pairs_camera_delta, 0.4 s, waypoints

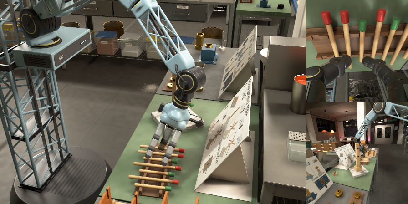R 39 155 1279, -32 83 46, -25 40 -88, 20, tips 0 -23 176, 30 124 157, 0 21 178, -30 124 157. Camera 872, -2 -86 -50

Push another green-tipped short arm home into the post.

position x=-4 y=+36 z=-1 rotation rx=+3.1 ry=-6.4 rz=+6.3 grip=+1 thumb thumb_x=+0 thumb_y=+0 thumb_z=+0 index index_x=+0 index_y=+0 index_z=+0 middle middle_x=+0 middle_y=+0 middle_z=+0 ring ring_x=+0 ring_y=+0 ring_z=+0
